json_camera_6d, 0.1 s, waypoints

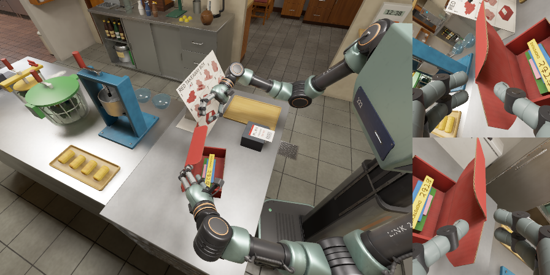R 4 -91 808, -51 84 -19, -67 -53 -52, 27, tips 0 -23 145, 12 22 146, -12 22 146. L -41 122 631, -23 -42 88, 66 59 46, 28, tips 0 23 145, 12 -23 146, -12 -22 146. Base. Camera 796, -1 -65 -76
{"right": {"position": [0.004, -0.091, 0.808], "rotation": [0.533, 0.138, -0.835, -0.673, -0.528, -0.517], "gripper": 0.027, "thumb": [0.000, -0.023, 0.145], "index": [0.012, 0.022, 0.146], "middle": [-0.012, 0.022, 0.146]}, "left": {"position": [-0.041, 0.122, 0.631], "rotation": [0.714, -0.686, -0.138, 0.659, 0.594, 0.461], "gripper": 0.028, "thumb": [0.000, 0.023, 0.145], "index": [0.012, -0.023, 0.146], "middle": [-0.012, -0.022, 0.146]}, "base": [0.000, 0.000, 0.000]}

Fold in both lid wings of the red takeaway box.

{"right": {"position": [-0.020, -0.104, 0.835], "rotation": [0.201, 0.147, -0.969, -0.916, -0.323, -0.239], "gripper": 0.027, "thumb": [0.000, -0.023, 0.145], "index": [0.012, 0.022, 0.146], "middle": [-0.012, 0.022, 0.146]}, "left": {"position": [-0.072, 0.143, 0.627], "rotation": [0.428, -0.900, -0.082, 0.897, 0.412, 0.160], "gripper": 0.030, "thumb": [0.000, 0.023, 0.145], "index": [0.012, -0.022, 0.146], "middle": [-0.012, -0.022, 0.146]}, "base": [0.000, 0.001, 0.000]}
